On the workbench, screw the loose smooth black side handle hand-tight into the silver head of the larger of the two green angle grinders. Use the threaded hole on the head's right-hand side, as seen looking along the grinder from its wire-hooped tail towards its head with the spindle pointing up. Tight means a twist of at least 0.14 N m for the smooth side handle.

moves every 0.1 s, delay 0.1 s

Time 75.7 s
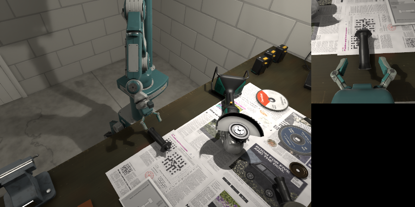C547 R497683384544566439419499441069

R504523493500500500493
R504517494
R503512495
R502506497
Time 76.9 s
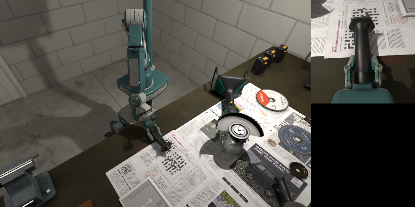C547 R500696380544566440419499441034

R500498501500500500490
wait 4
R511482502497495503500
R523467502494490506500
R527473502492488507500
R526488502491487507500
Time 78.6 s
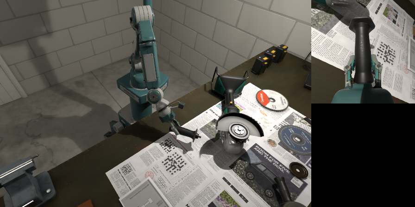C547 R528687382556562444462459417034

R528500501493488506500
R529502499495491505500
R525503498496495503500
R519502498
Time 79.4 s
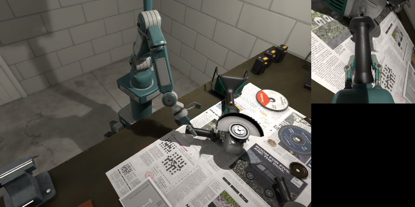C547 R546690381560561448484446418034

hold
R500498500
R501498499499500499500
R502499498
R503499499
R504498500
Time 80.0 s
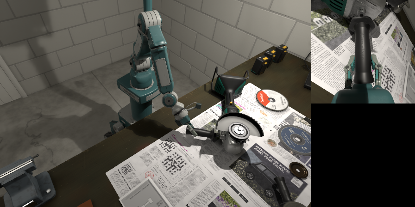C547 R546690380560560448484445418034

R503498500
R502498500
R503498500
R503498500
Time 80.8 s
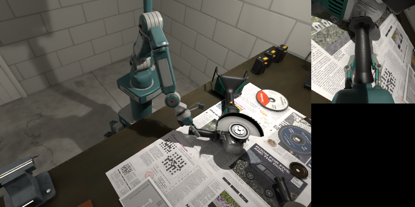C547 R549690380560560448484445418034

R502498500
R499498501
hold
hold
hold
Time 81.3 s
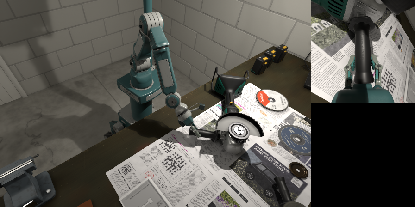C547 R550690380560560448484445418034

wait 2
R500497502507500498500
R500497502514500496500
R500498502517500495500
R500498502518501495500
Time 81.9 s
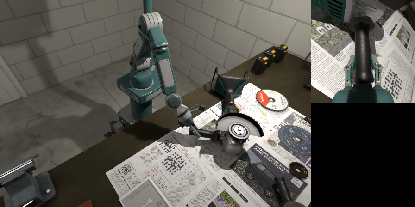C547 R550690380562565456482458411034

R500498502518501496500
R500498502518500496500
R499498502519500495500
R499498502518501496500
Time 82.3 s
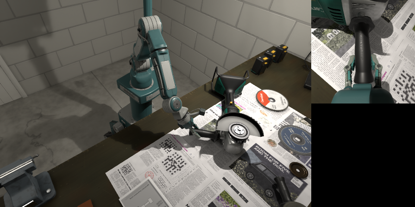C547 R550690380566571475480485403034

R499498502512501497500
R499498502505501499522
hold
R500498501499500499519
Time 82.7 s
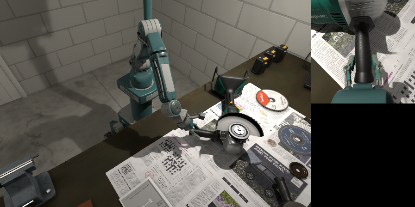C547 R550690380568572486479501402042

R498498501498500494500
R495499502497500487500
R494498502496500484500
R494498502495500483500
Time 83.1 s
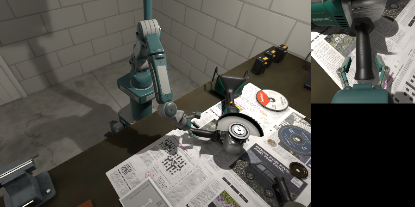C547 R549690381577562484479500402056

R493498502495500483500
R493498502496500483497
R493497501496500483500
R493498502496500483500
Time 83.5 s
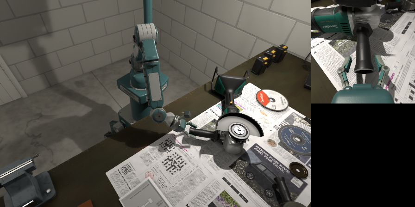C547 R546689381590540481479500402053

R493498502496500483500
R494498503496500483500
R493498502496500483500
R493498502495500484496
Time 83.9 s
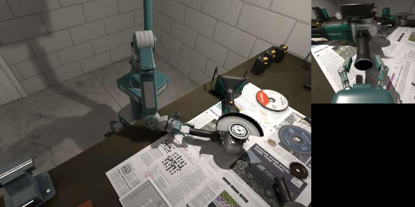C547 R543689382597514479479499402053

R495498502479499493500
R498498501459499505500
R500498501449500511500
R500498501447500512500
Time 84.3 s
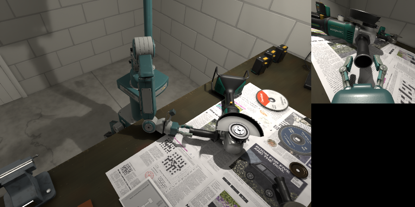C547 R542689382598501478481459411049

R500499501447500513500
R500499501447500513500
R500498501447500513500
R499498501448500512500
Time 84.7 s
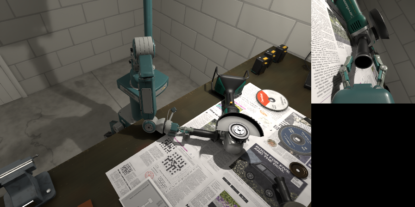C547 R542689382598501478494405469049

R499498501465500508500
R500499501486500503500
hold
hold
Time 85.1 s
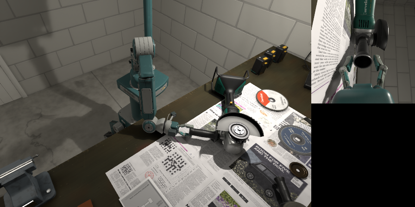C547 R542689382598500478503401511049

R499498501501500500484
hold
hold
R500498501
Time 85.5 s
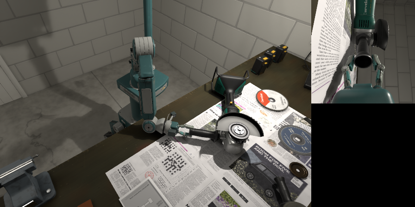C547 R542689382598501478503401510041

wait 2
R500498501501500500500
R500498501518500496500
R500498501539500491500
R500498501550500488490
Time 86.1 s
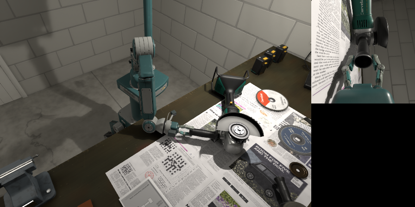C547 R542689382598501478499400490041

R500498501553500487500
R500498501553500487500
R500499501553501487500
R500499501553501486500
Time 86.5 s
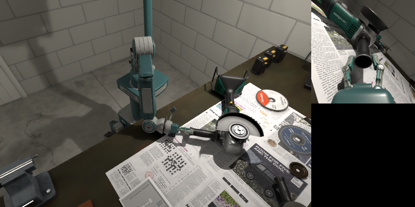C547 R542689382598501479484440422041

R500499501553501487500
R500499501553501487500
R500499501553501487500
R500499502553500487500
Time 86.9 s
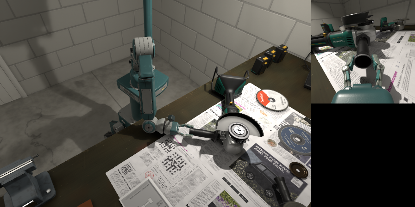C547 R542689382598500479479519404040

R500499502553500488500
R500499502553500488500
R500499502553500487500
R500498502553500487500
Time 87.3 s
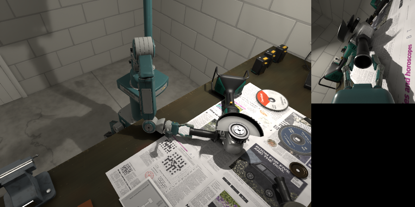C547 R542689381598501478488586450040

R500498502552500487500
R500498502535500491500
R500498502513500496500
hold
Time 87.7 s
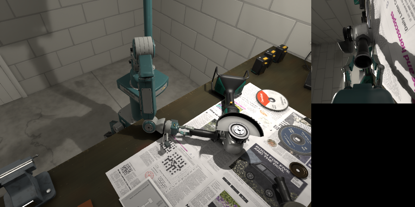C547 R542689381598502478501600510040

hold
R500498502498500499510
R500498502494500500508
R500498502476500505500
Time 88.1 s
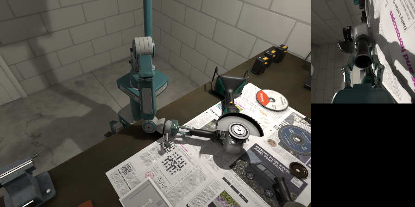C547 R542689382598501478501600509043

R500498501457500510500
R500498501449500512500
R500498501447500512500
R500498501447500512500
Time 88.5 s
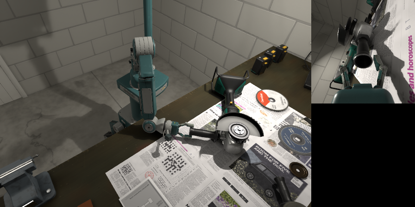C547 R542689382598501478488584448048

R500498501448500512500
R499498501448500513500
R499498501447500513500
R500498501448500512500
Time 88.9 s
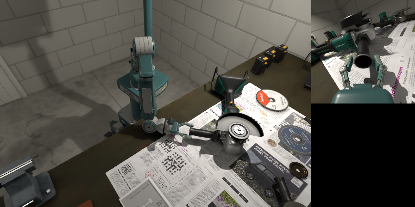C547 R542689382598501478478517404048

R500499501448500512500
R500499501448500512500
R499498501448500513500
R499498500447500513500
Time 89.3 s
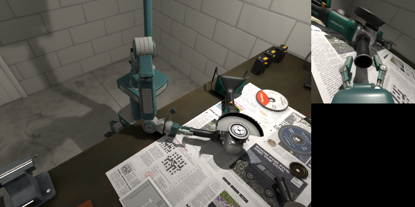C547 R542689382598500478483440422048

R500498501447500512500
R500499501448500512500
R500499501451500512500
R499498501469500508500
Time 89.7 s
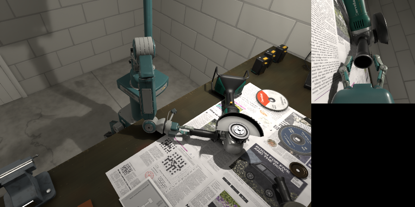C547 R542689382598500478498401489048

R499498501488500503484
R500498501496500501500
R500499501502500499500
R500498501522500495500
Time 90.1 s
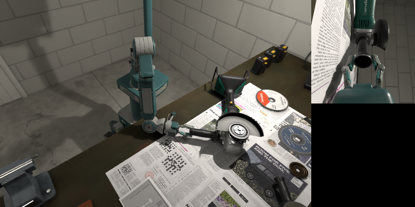C547 R542689382598501478503400509039

R500498501542500490500
R500498501551500487500
R500498501553500487500
R500498501553500487490
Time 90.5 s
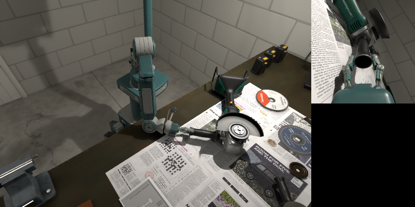C547 R542689382598501478490415449039

R500498501553500487500
R500498501553501487500
R500498501553501487500
R500498501553501486500
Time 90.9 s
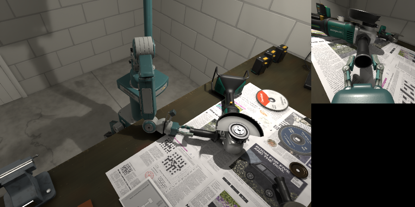C547 R542689382598502479480482404039

R500498501553501487500
R500498501553501487500
R500498501553501487500
R500498501553500487500
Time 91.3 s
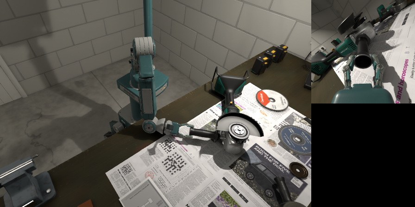C547 R542689381598501479483561423039

R500498501553500487500
R500498502553500487500
R500498502549500488500
R500498502530500492500
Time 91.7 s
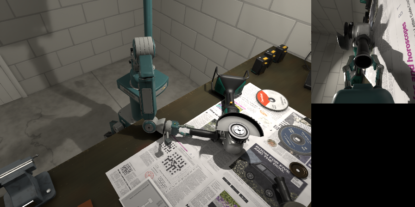C547 R542689381598501478497600492039

hold
R500498501501500499500
R500498501500500499500
hold
R500498502499500499510
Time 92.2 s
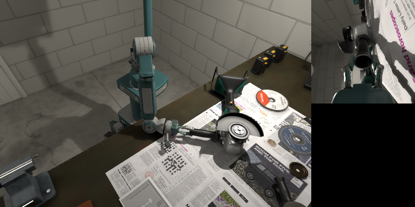C547 R542689381598501478501599510039

hold
R500498501494500501500
R500498501476500505500
R499498501457500510500
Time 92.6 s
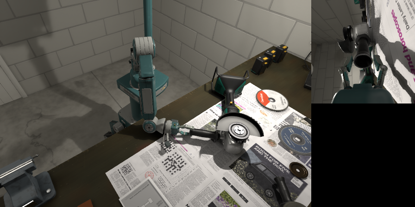C547 R542689382598501479500600506049

R499499501449500512500
R500498501448500512500
R500498501448500512500
R500498501448500512500
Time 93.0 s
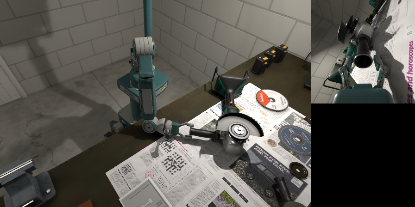C547 R542689382598501479486578439049

R499499501448500512500
R499499501447500513500
R500498501447500513500
R500498501448500512500
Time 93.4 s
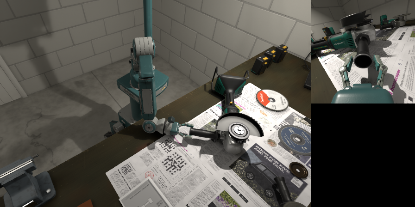C547 R542689382598501479479507403049

R500499501448500512500
R499499501447500512500
R499498501447500512500
R500498501448500512500
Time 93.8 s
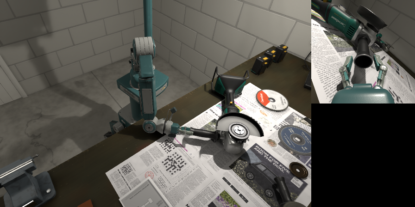C547 R542689382598500479485432429049

R500498501448500513500
R500498501451500512500
R499498501469500507500
R499499501488500503484
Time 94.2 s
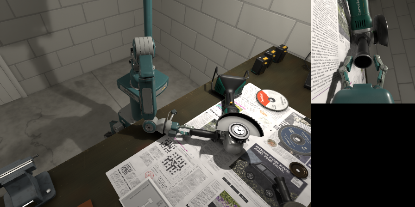C547 R542689382598501479500400498049

R500499501496500501500
R500498501502500499500
R500498501522500495500
R500498501542500490500
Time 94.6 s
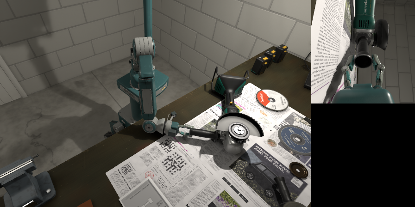C547 R542689382598501479502400508041

R500498501551500487500
R500498501553500487490
R500498501553500487500
R500498501553501487500
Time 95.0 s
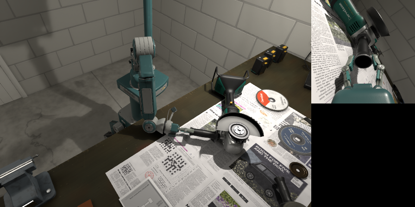C547 R542689382598501479488421440041

R500498501553501487500
R500498501553501487500
R500499501553501487500
R500499501553501487500
